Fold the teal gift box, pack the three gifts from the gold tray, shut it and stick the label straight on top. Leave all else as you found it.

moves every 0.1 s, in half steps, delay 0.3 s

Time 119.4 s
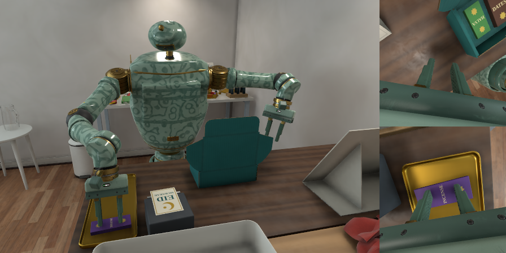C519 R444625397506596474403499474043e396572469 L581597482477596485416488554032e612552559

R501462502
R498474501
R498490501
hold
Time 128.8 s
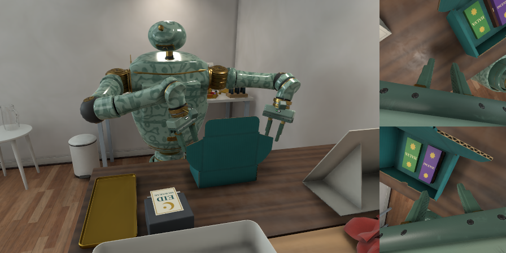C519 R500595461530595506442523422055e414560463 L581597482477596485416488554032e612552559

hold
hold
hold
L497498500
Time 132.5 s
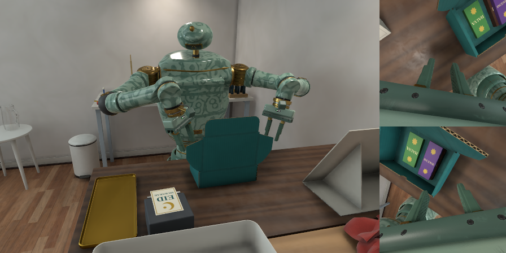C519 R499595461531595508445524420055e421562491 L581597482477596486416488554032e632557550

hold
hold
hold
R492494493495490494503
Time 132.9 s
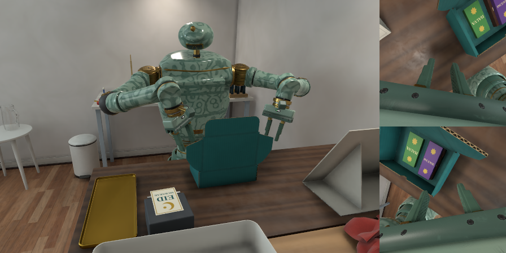C519 R499595461531595508445524420055e421561492 L581597482477596486416488554032e632557550

R484488482489476488504 L499496498500502500515
R471478472482460479500 L494480492499512498500
R461468464477448470500 L490460480499524498519
R455462464475442466500 L485436466499540496500
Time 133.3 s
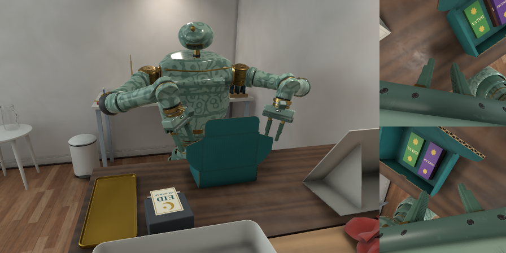C519 R497593459534594507453523415059e420563493 L581597482477596486417488554044e632557549

R455460464475440466503 L479422456498552494500
R464464462474442469500 L474430445495556494500
R479470458477450472500 L470452437491556494500
R514486455487468482500 L468482434488554497500
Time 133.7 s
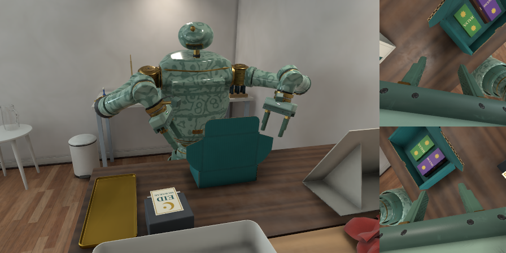C519 R488586451553584509497513401062e414567496 L578584475476597492435490575063e625550540

R546504455494486492500 L470506437486548498500
R560526473496496498500 L475536456490530500500
R552540493 L479554478494514499500
R538538504 L484552492
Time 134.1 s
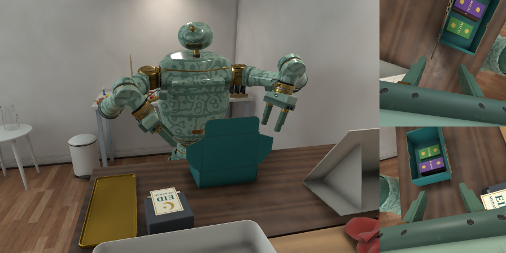C519 R490583441562576516523501403062e423566492 L572579461475597494469498595063e611548527

R528530507500502500466 L486540498497500500466
R514516509500500500500 L492522503
R503504510498500501460 L499506508500500500460
R498498507498500501472 L500498507500500500467
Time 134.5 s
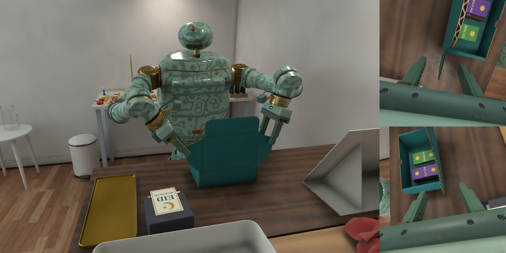C519 R499591441563576515524500403051e429571492 L568589458475597494476500597063e608555525

R500498503500500500500
L498500501
hold
hold
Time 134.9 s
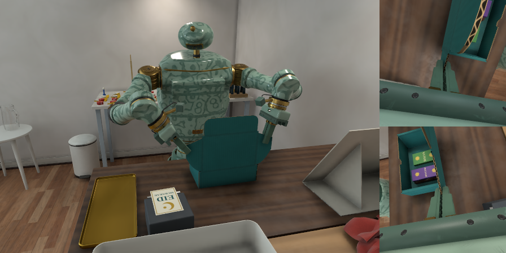C519 R500591442562577515524500403002e429571492 L568590459475597494475500597002e609556526

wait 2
R498498511499524498506e472526519 L496500508497476500506
R498500521496550498500 L494500515496450501500
R500500533495572496500 L488500521496430501500
R503500538495584496500 L485500524494416502500
R509502538494588495500e456524535 L482500523492408503500
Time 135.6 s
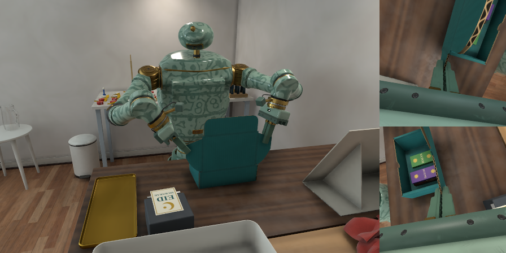C519 R499591444564577502506498400002e423576496 L567590460477597488458502591002e612556528

R516502538494588492500e487524520 L480502523491408504500e510486507
R522502536493590490500e523524500 L478502517492410506500e498482497
R526504531492590489500e558528487 L476502515490410507500e486476488
R525504524490582487500e583532480 L477502512488416507500
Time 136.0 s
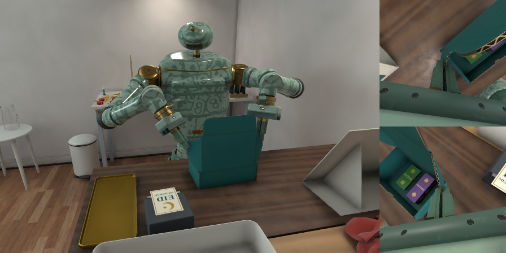C519 R501592452554574459444496418002e412582503 L564591465490595470411505546003e617554532

R523504520489574488500 L477504510486426508500
R516504518484558489500 L482506509482446506500
R509506516483538490506 L487506512480464503500
R502510516477520492500 L492510516474482499500
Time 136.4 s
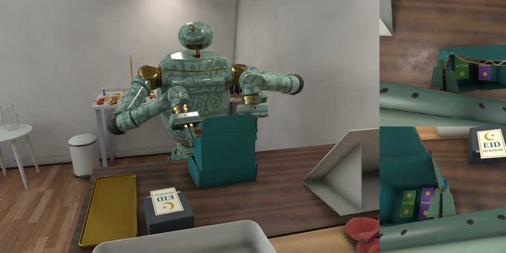C519 R506593458525567430406499466002e428589501 L559592467507592461401502485003e614548529

R498516517471506494500 L494514519471494494500
R494520519468502494500 L497518522467498492500
R494522519466500495500e465504516 L495520524467500492500
R495520516470498497500e467496510 L497518520471502492500
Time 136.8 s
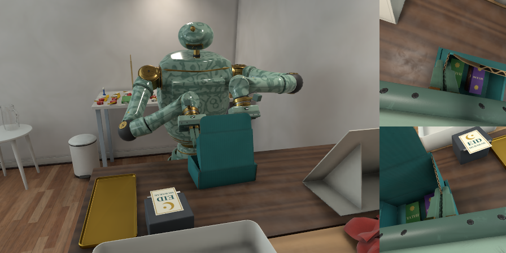C519 R507596462516551416402503482002e431595504 L556594470516583447405498469003e613549529

R494516512477494500500e469492506 L499516516478506491500
R494510505482492503500 L500512510486510491500
R494506502488492504500 L502508509491510492500
R496502501495494504500
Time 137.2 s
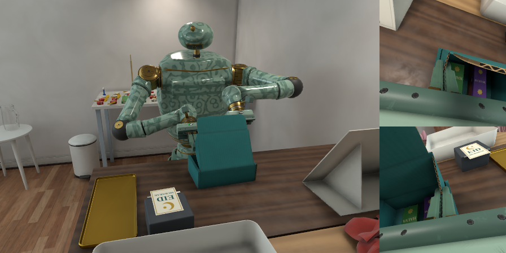C519 R506600465520531407402502479002e424595507 L556597474519568429404498472003e615554530

hold
hold
hold
L500498500500500500500
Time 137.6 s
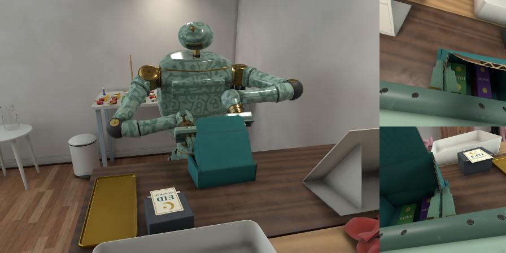C519 R505601465525526407403499474002e420593506 L556598475519564425403501476003e615556531

hold
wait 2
R500500500498502501490 L501500502500500500520
hold
L500502503
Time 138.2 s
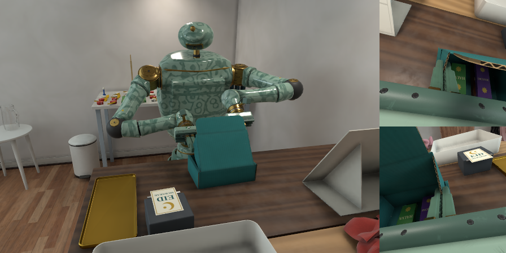C519 R505601465524526407403499475002e420593506 L556598475519564426403501476003e615556531

L500500503
L499496506
L498488514
L496478525
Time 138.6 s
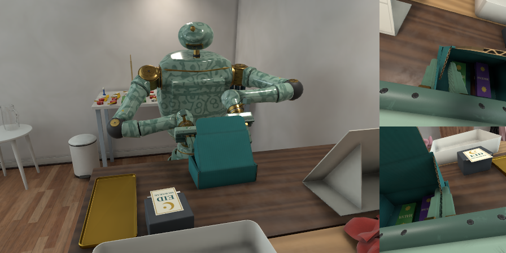C519 R505602465524527407403499475002e420593507 L556599475519564426403501476023e615556531

L498468537502502503500
L508468541508508511500
L535476536517516522500
R501498502 L555482526525522534492
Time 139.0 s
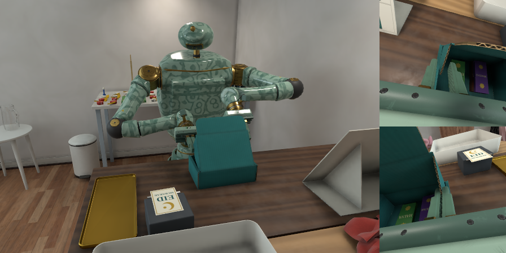C519 R505602465524527407403499475002e420593506 L555594480517565426403500477023e617553531

L558480514533526540500
L546472501540522543493
L524456485547516542500
L501444472553510540495
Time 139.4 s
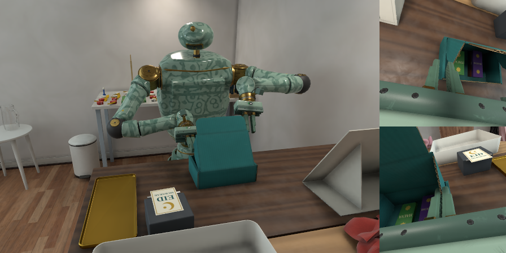C519 R505601465524526407403499475002e420593507 L564590486491578438402481489015e634551552

L486442465555508536500
L469444466552506533500
L441452464549504526500
L415464464542502516500
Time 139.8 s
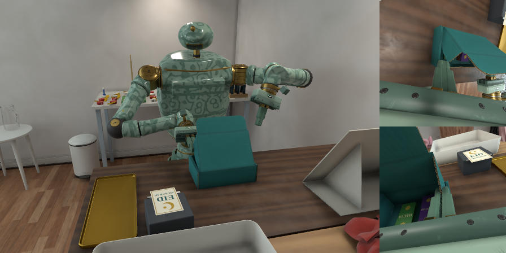C519 R505602465524526407403499475002e421593507 L566579481462588471411456485000e633545551

L403480468529500508500
L401492474515500504500
L401500482507500502500
L410502483503498500500
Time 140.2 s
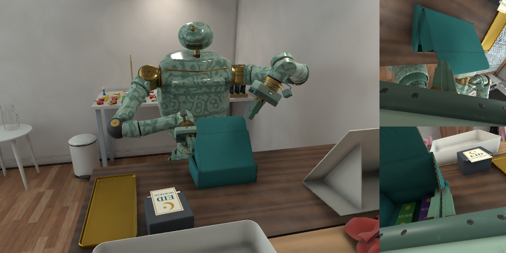C519 R505602465524526407403499475002e421593507 L551571472449586499418450473000e617539532

L429504486
L453506498500498500500
L474510519
L488516534498500501500
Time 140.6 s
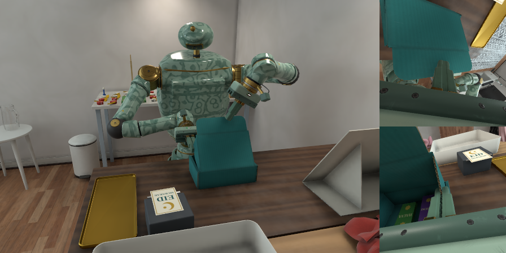C519 R505602465524526406403499475002e421593507 L532572468448586502418451470000e603538523

L493526538
L493536538492500499500
L494542529478500494500
L496540521464500492500
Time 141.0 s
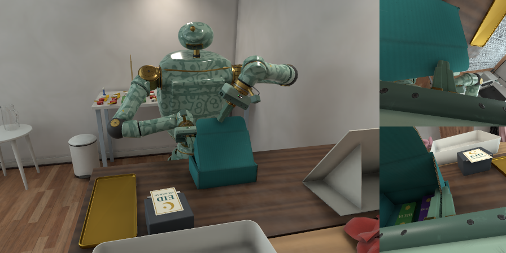C519 R505602466524525406403499475002e420593507 L528575473448585502418451470000e605540524

L498532514453502488500
L500526510445502486500
L501522504442500486500
L501524502442500486500
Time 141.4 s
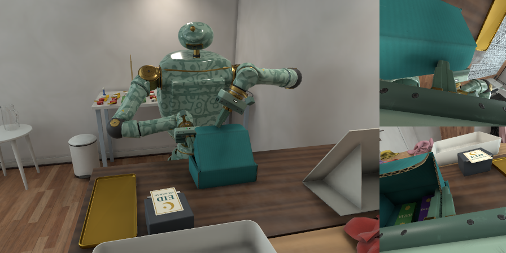C519 R505602466524525406403499475002e420593507 L527583477454586480415450483000e612543528

R500496500502500499500 L500522497445500486500
L501524492454500489500
L504526485474500495500
L504526485490500497500
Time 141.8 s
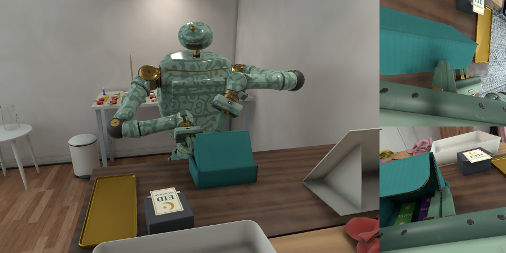C519 R505602465524526406403498475002e420593507 L527587478463574445410457503000e615547530

L503516490
L502504499
L499494508
L500488513508500501500
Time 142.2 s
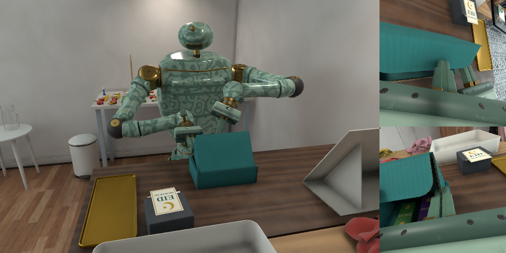C519 R505602465523527406403498476002e421593507 L527592475465568436408461508000e615553530

L498484514521500504500
L497482510529500506500e499460498
L498482507530500507500e499462498
L499484506522500506500
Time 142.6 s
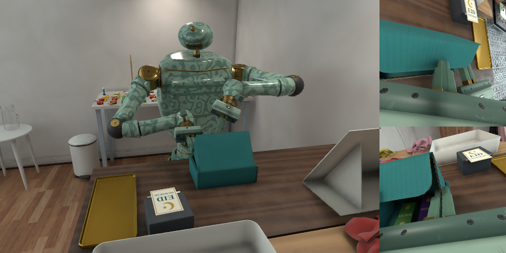C519 R505602465523527407403498475002e421593506 L527589477464572441409459505000e616550530

L500492503512500503500
hold
L500498500
hold
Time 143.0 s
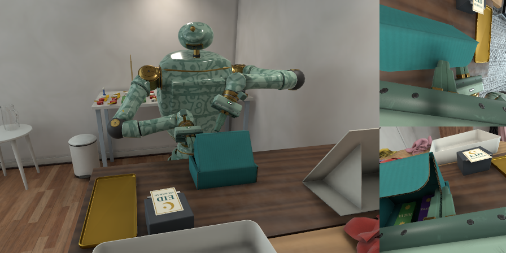C519 R505602465523527407403498475002e421593506 L526586478460579453411454498000e615544530

R500498503499500498521
hold
hold
hold
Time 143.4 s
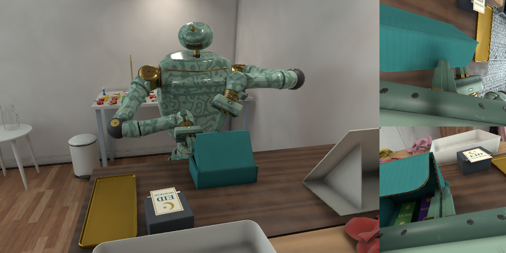C519 R505601465523527406403498475016e421593506 L526586478460579454411454498000e615544530

R499498506
R496494518
R491490532
R484484542504502502500
R474478535516506505503e504518515
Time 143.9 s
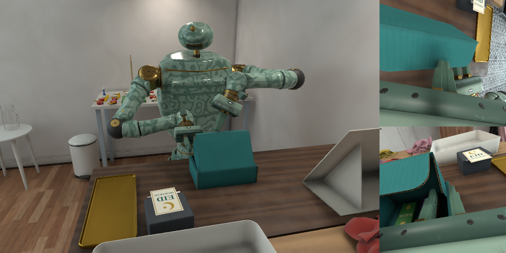C519 R505601466523526406403499475023e420594507 L526586478460579453411454498000e615544530

R462474506537512510500e518516507
R458472477552512513506e530514497 L500502500497502500500
R462472459561500512500e528494481 L500508503494502499500
R471474452566488508505e512464463 L499514506492502499500
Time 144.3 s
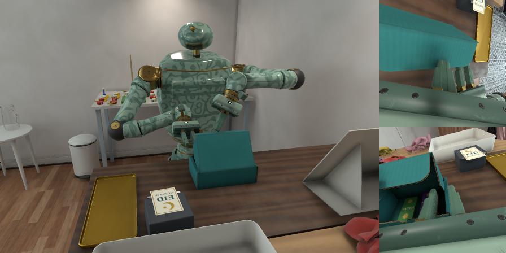C519 R500597473520535409403498478026e421598510 L526586478460579453411454498000e615544530

R482476449567476502500e501440454 L496522508490504497500
R492476449565468496519e498438457 L496526511488504497500
R502480449560462490500e511450464 L495526514488502497500
R517484450551456482521e531472472 L496522515489502498500
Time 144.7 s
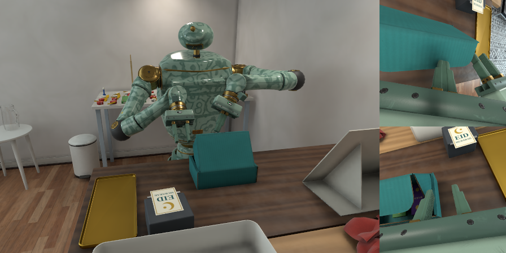C519 R493592464518573434403500474035e424591504 L526588479460577450411455501000e616547530

R537492450541448472500e556492478 L497518512492500499500
R554500452532448466505e573498480 L497512510494500499500
R566508461523456468500e581494482
R575516474516466475504e582494486 L500502503
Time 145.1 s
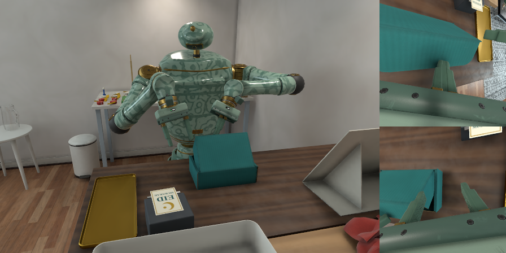C519 R495588452539590479417525451075e431584497 L526593482461573445410457507000e616551531

R588526491510478483500e582502496 L500500500500500500500
R592534503503488490500e576512505 L500500500
R582542509501494494500e565518514
R567550510500498497500
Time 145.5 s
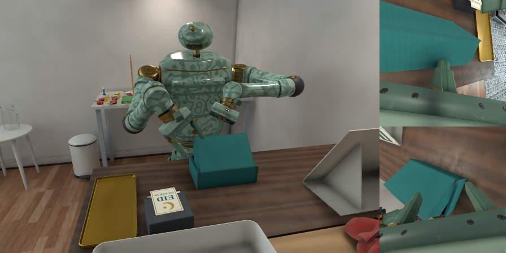C519 R510590445560579510443551435084e449583494 L525594482461572443410458508000e616552531

R553556510
R540558513
R531554514
R524540515
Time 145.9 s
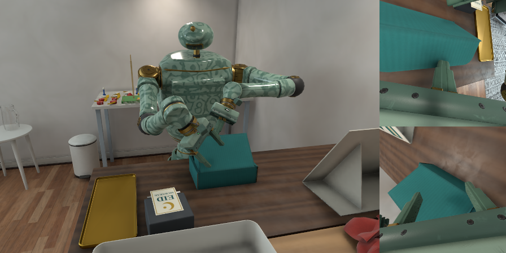C519 R526599446563576514449555434084e460586497 L525594482461572443410458508000e616552531

R512520513
R502510513 L500500500
R500508510498498501500
hold
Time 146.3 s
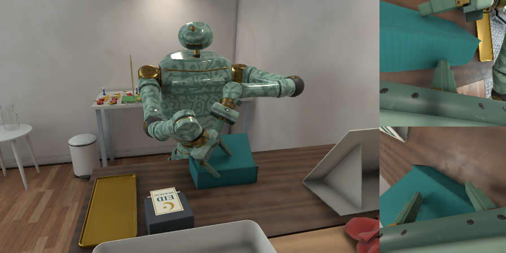C519 R532608449563576513448555434084e463591500 L525594482461573443410458508000e616552531

hold
L493500500516496491500
L485500504532492483500
L480500507538490481500
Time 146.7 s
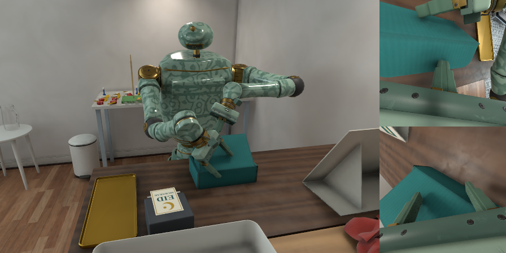C519 R533608450564576513448555434084e462591501 L525595483461573443410458508000e616552531

L480500510541488482500
L481498512541488482500
L480498510537490482500
L487508500523496488500
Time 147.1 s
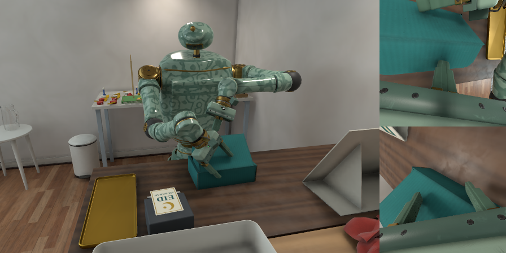C519 R533609450564576513448555434084e462592501 L523595483473587460406467494000e605541523

L499520488
L505530476
L506530468
R500506500 L508522467
